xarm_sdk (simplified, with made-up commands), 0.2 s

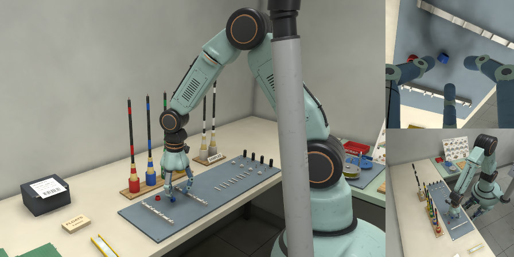R 374 126 50, 0 1 -100, -99 14 0, 45, tips 0 -31 147, 26 15 147, -26 15 147. Base. Camera -342 762 603, 67 -67 -33, -71 -71 1
arm.set_servo_cartesian([374.3, 125.7, 50.0, -179.9, 0.4, -98.0])
arm.set_gripper_position(268)
arm.move_thumb(0.0, -31.1, 146.7)
arm.move_index(26.1, 15.1, 147.0)
arm.move_middle(-25.9, 14.9, 146.9)
base.move(0.0, 0.0, 0.0)

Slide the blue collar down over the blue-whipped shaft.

arm.set_servo_cartesian([374.3, 125.7, 50.1, -179.9, 0.4, -98.2])
arm.set_gripper_position(242)
arm.move_thumb(0.0, -31.3, 146.6)
arm.move_index(23.3, 13.2, 147.8)
arm.move_middle(-23.1, 13.0, 147.7)
base.move(-0.2, -0.1, 0.0)
